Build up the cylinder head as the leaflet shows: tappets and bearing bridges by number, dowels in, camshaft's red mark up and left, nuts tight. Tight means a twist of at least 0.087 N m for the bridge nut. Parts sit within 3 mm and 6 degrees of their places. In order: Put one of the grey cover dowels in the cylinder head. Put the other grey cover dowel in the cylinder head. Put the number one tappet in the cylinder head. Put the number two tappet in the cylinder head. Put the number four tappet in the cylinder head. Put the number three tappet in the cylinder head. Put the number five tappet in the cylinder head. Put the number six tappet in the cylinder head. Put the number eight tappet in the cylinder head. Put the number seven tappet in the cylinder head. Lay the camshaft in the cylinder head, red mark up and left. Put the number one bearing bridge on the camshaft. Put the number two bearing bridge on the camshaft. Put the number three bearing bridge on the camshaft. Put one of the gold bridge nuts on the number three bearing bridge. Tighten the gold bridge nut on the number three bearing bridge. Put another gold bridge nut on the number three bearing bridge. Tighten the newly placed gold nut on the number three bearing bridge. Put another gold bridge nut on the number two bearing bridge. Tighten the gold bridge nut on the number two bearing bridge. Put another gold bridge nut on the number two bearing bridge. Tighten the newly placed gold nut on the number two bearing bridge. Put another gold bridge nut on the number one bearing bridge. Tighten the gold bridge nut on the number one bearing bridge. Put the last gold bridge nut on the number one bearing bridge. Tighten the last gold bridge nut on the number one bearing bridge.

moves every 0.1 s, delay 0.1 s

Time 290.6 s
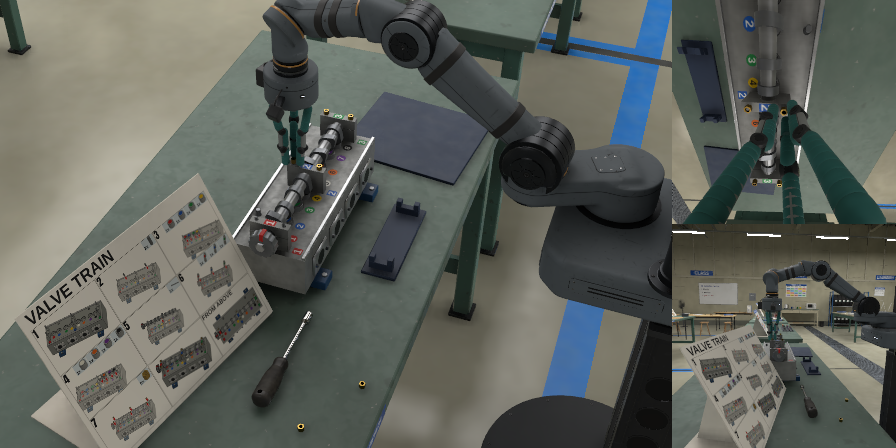C542 R479788624501600500416501446016e531705599

R500500501499444500500
R500500501500444500500
R500500499500444500500e501498502
R500500499500443500500
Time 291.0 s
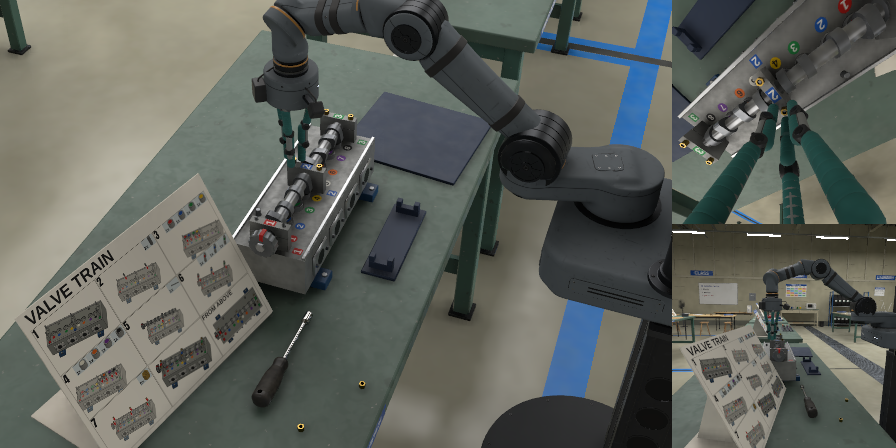C542 R478788624501600500486500401016e532703602

R500500500500443500500
R500500501499444500500
R501500501499444499500
R500500500500444500500
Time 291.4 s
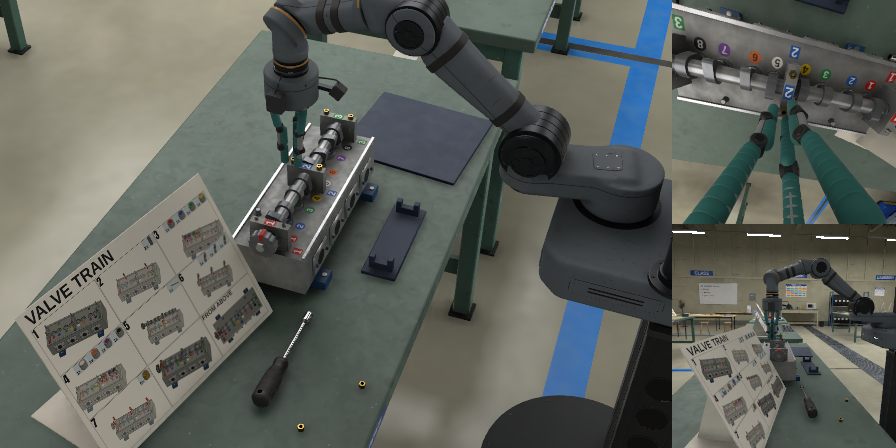C542 R478788624500600500567500426016e532702604

R500500499500444500500
R500500499500443500500
R500500500500451500500
R500500500500464500500
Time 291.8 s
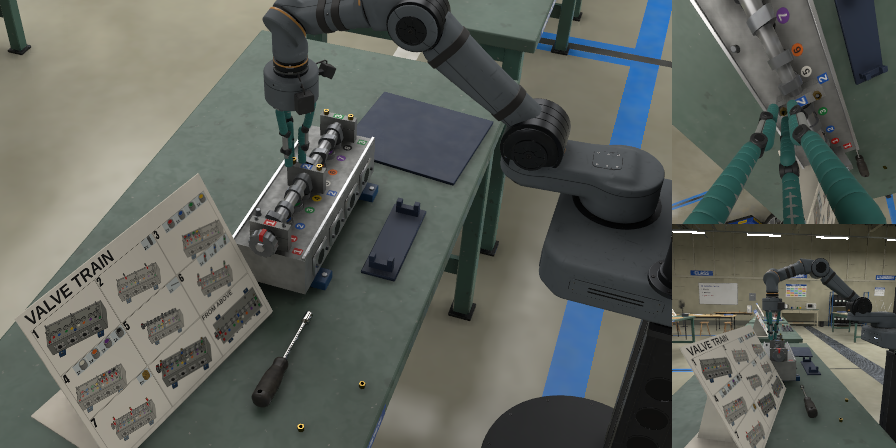C542 R479788624501600500599499513016e533701606

R500500500500478500483
R500500500499491500500
R500500500499498500500
R500500500500500500500
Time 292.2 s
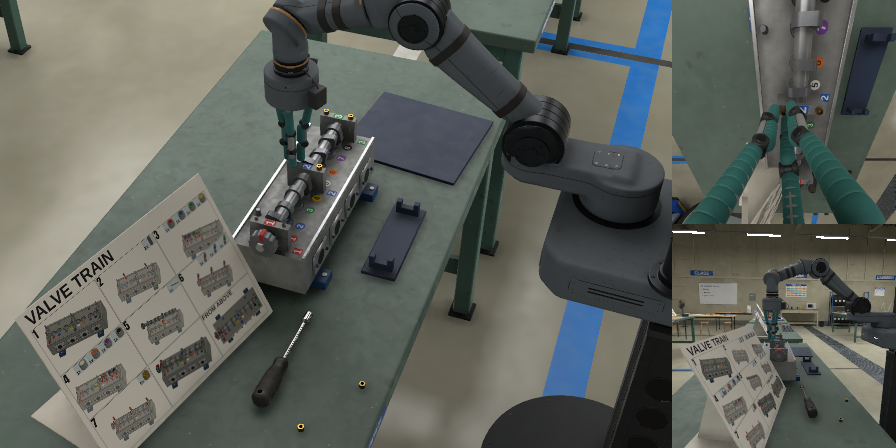C542 R479788624500600500592500540010e533701607

hold
hold
hold
hold
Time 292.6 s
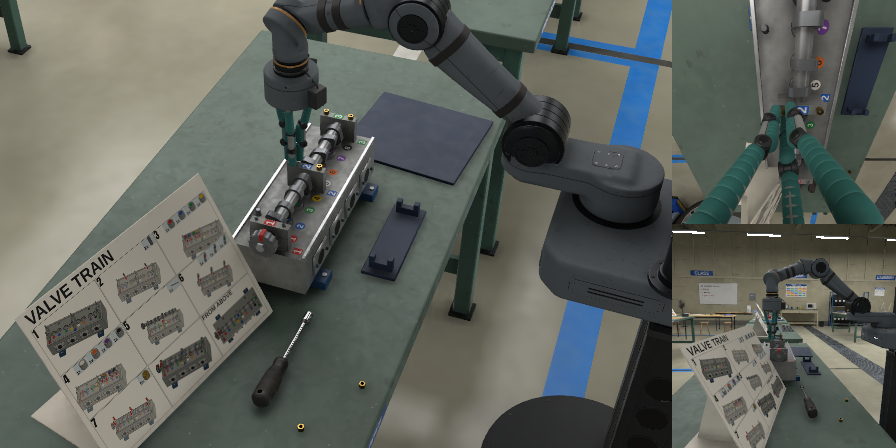C542 R478788624500600500592500540008e533701607

R500500500500508500500
R500500500500522500500
R500500500500536500500
R500500500500548500500e497501493
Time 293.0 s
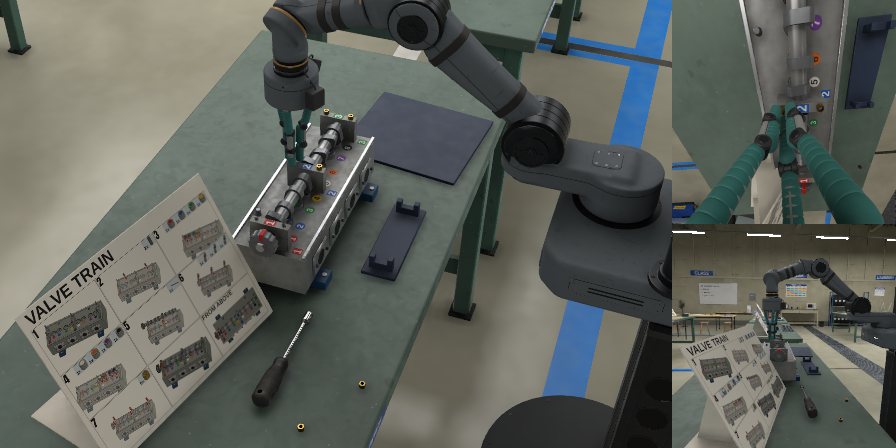C542 R478788624500600500598500518008e533701606

R500500500500554500500
R500500500500556500500
R500500500500556500500
R500500500500556499500
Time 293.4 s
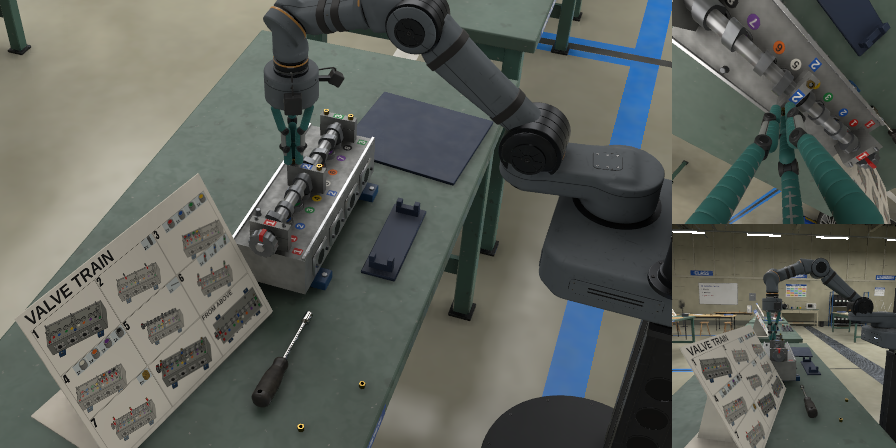C542 R478788624500600500580500439008e532702604

R500500500500556499500
R500500500500557500500
R501500500501557500500
R501500500501556500500
